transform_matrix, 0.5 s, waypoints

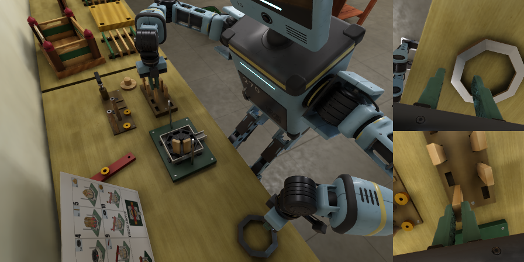R 427 -305 951, 1 0 -100, -99 17 -1, 11. L 370 366 877, 0 0 -100, 99 11 0, 40. Base. Camera 687 383 1566, -36 -50 -79, -83 55 3
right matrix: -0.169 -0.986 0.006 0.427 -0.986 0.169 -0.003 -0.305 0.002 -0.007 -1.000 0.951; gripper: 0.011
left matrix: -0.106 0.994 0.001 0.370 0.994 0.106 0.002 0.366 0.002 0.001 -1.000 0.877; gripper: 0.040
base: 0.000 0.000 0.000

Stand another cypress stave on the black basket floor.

right matrix: -0.567 -0.824 0.002 0.395 -0.824 0.567 -0.001 -0.128 0.000 -0.003 -1.000 1.002; gripper: 0.000
left matrix: -0.106 0.994 0.000 0.370 0.994 0.106 0.002 0.366 0.002 0.000 -1.000 0.876
